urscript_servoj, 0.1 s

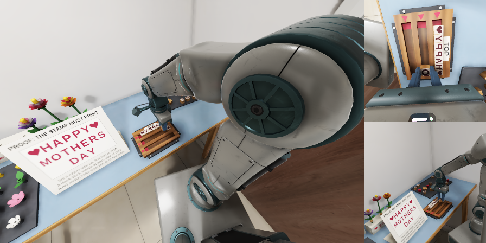R joints -20 -5 2 130 1 55 -86, 347 120 63, -1 1 -100, 95 30 0, 23. Torso joints 326. Camera -4 129 531, 59 -18 -79, -28 -96 0
servoj([-0.3440, -0.0872, 0.0434, 2.2765, 0.0152, 0.9564, -1.5017])
rq_move(202)
set_torso([0.326])

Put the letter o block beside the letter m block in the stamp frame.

servoj([-0.3445, -0.0722, 0.0452, 2.2969, 0.0137, 0.9192, -1.4991])
rq_move(255)
